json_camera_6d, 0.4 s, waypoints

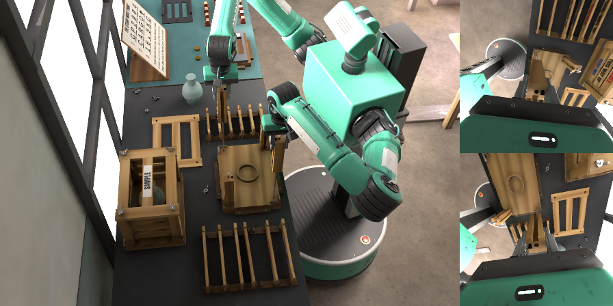R -28 -196 1628, 2 63 78, -100 8 -5, 31. L 154 -25 1485, 2 63 78, -100 8 -4, 31. Base. Camera 1472, -2 -63 -77
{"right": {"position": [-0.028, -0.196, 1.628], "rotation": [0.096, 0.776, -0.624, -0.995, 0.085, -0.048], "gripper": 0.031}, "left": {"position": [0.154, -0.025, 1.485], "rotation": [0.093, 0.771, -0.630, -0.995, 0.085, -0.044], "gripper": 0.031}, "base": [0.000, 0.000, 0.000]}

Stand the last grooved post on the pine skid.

{"right": {"position": [-0.027, -0.118, 1.725], "rotation": [0.095, 0.776, -0.624, -0.995, 0.086, -0.045], "gripper": 0.000}, "left": {"position": [0.155, 0.052, 1.580], "rotation": [0.093, 0.771, -0.630, -0.995, 0.086, -0.042], "gripper": 0.000}, "base": [0.000, 0.000, 0.000]}
